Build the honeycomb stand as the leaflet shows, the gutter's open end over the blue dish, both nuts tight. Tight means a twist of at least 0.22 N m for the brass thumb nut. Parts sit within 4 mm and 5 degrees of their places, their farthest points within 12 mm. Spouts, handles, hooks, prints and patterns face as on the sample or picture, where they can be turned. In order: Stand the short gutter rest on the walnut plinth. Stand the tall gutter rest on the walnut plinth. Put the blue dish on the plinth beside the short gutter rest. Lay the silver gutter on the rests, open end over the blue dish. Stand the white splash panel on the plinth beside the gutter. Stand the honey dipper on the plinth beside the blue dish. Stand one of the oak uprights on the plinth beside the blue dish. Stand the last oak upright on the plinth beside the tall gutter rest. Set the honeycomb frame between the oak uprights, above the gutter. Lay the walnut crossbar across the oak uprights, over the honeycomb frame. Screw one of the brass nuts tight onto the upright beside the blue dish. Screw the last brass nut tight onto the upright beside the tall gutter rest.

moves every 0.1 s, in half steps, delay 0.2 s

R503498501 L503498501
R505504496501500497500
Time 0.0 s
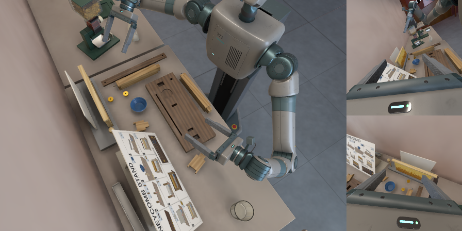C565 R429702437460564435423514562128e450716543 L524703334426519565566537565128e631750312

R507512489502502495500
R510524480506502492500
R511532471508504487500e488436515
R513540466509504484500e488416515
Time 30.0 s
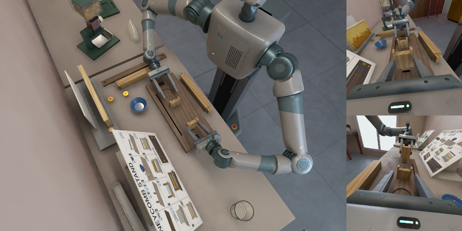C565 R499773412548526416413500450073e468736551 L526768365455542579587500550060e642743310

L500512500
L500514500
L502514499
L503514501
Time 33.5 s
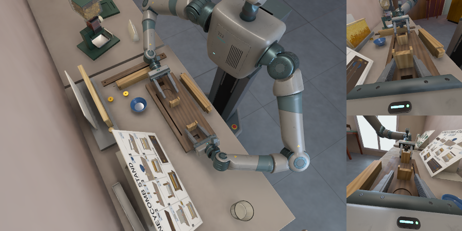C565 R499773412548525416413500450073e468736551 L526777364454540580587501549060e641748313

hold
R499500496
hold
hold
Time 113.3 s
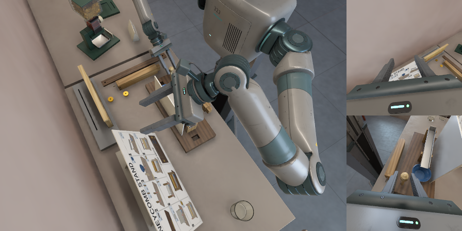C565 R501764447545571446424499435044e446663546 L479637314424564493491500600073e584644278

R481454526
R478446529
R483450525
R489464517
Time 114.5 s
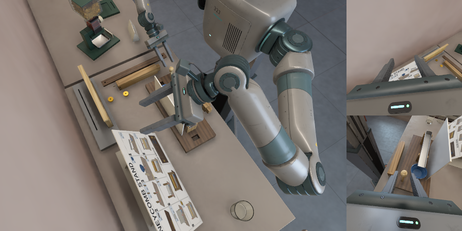C565 R496754453545571446424499435044e453652554 L479637314424564493491500600073e584644278

R491504499506508498500
R480508497512516498500
R468512494516522498500
R456516494523530498500
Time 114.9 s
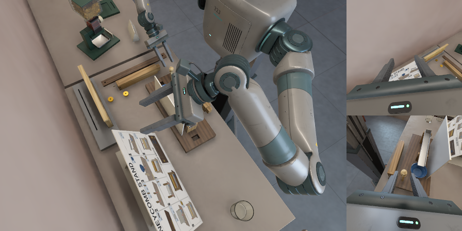C565 R495754453544572446421502438044e453652554 L479637314424564493491500600073e584644278

R449518493525536500500
R444520492527540499500
R442520493527542499500
R440522493525544500500
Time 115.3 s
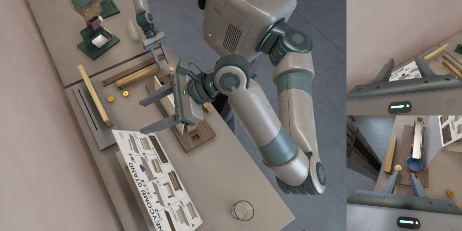C565 R487757452536578449412510454044e452653553 L479637314424564493491500600073e584644278

R439522494525546500517
R439520494523546500500
R440520493522546501500
R440520493522548501500
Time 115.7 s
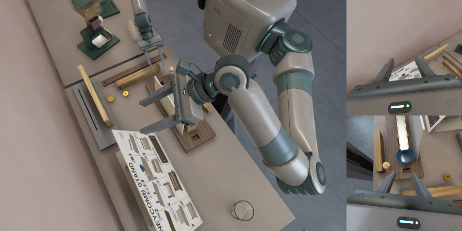C565 R477761451524585453404516478061e450655551 L479637314424564493491500600073e584644278

R440520493520548502500
R440520493518548504500
R440518493517548505500e477516472
R440518493517548505500
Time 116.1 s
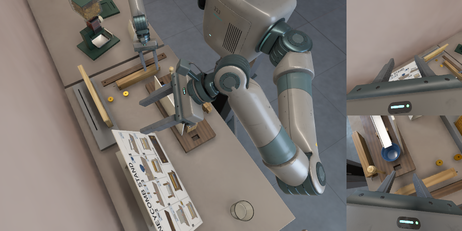C565 R467765450513590459402517506061e447657548 L479637314424564493491500600073e584644278

R440518493514548504500
R440518493512550504500
R441518495513550506500
R440518493511550507500
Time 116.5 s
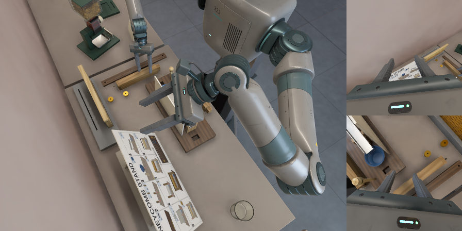C565 R457768449501593465406513533061e444660544 L479637314424564493491500600073e584644278

R441518495509550507500
R440516493507550508500
R441516495507550508500
R440516493505550509500
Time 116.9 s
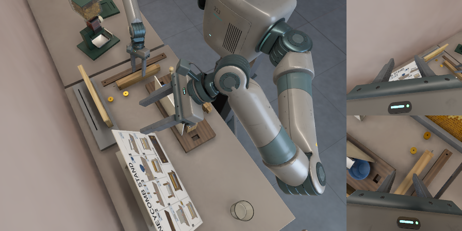C565 R448771448489595471419508558061e441664539 L479637314424564493491500600073e584644278

R441516495504548511500
R446516496502546512500e481526464
R452514496501540510500
R463508496501532508500
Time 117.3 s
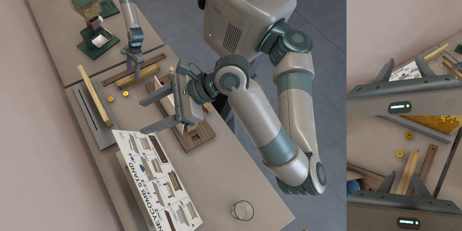C565 R438774447477595478437503578061e439668535 L479637314424564493491500600073e584644278

R474504499500522506500
hold
R496500499
hold
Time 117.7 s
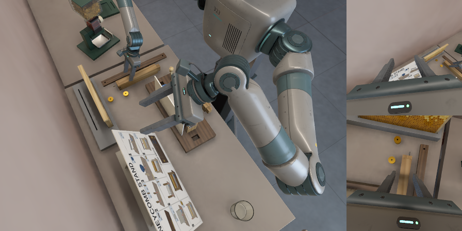C565 R433776447471594482449500586061e437670531 L479637314424564493491500600073e584644278

hold
hold
R500506500
R497518499
R492534496
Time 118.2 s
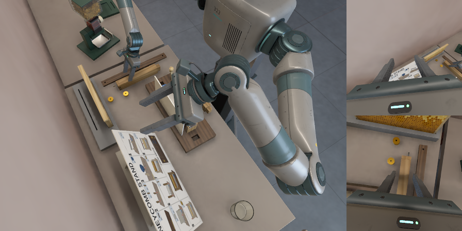C565 R432776447471594483449500586061e437671531 L479637314424564493491500600073e584644278

R489550493
R487556492
R487556492
R490544495
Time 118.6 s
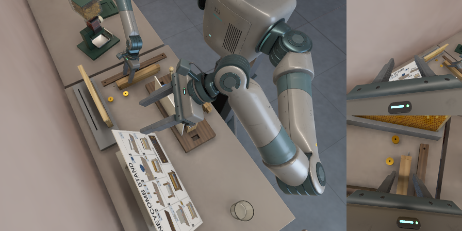C565 R430783446471594483449500586061e437674528 L479637314424564493491500600073e584644278

R494532496
hold
hold
hold
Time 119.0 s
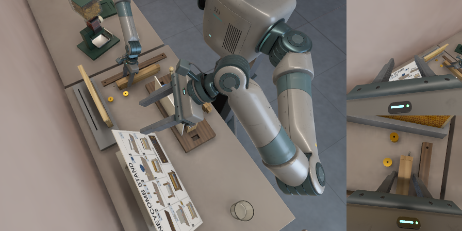C565 R429789445471594483449500586061e436678526 L479637314424564493491500600073e584644278

R502500499500500500460
R502500499500500500460
R502498499500500500460
R503498501
hold
R503498501500500500461
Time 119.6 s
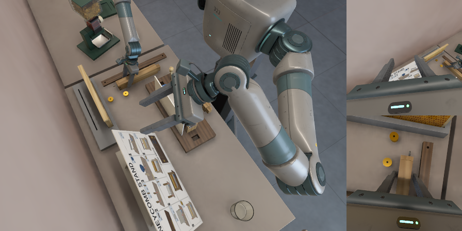C565 R429790445471594483449500586052e436678526 L479637314424564493491500600073e584644278

hold
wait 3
R502494499 L501506508504500501500
R502486499 L495514517509500501500
R502472499 L484532533520498502500
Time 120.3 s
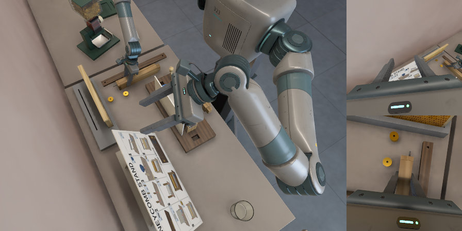C565 R429790445471594483449500586039e436678526 L479637314424564493491500600073e584645278

R503456497 L475550549529496505500
R505440485499496498500e493470505 L466568567539496503500
R509424471497490497500e491462505 L460580580546496503507
R512408449492482494500e488456502 L457586587549496502500
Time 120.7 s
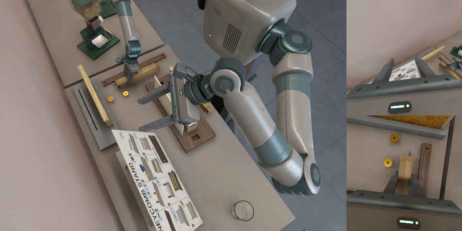C565 R429785444471594482449500586039e436676527 L476643320423564499490489599073e581651278

R518396430487476492500 L455590588551496501500
R519388415484472491500 L455590590553496500500
R522384405482470491500 L455588588552496498500
R522382401480468492500 L457588589552498497500
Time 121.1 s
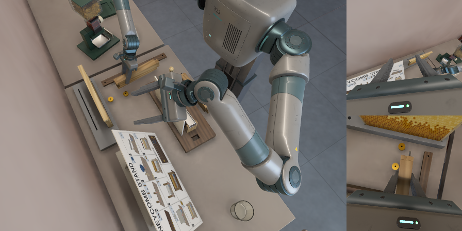C565 R430771436475594475441506581039e435669528 L468657333423562514487463592080e574666282

R522382399478466493500 L457588589551498495500
R522380399478466493500e481464475 L457588589550498493500
R522380399478468493500e479466469 L457588587552498490500
R523380398477468495500e477466466 L457588587551498488500
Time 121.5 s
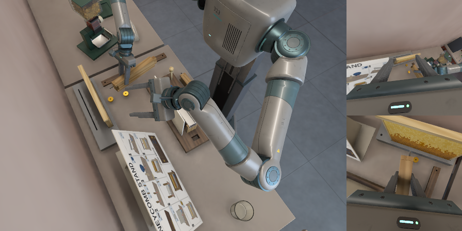C565 R433753421485591462428517568039e432664526 L460671348424557530485439578080e569682288

R524380400477468495500 L459588587551500488500
R522380401475468496500 L463582581547500488500
R522378401476468498500 L468572571540500488500
R522378401474470499500 L475554555531500491500
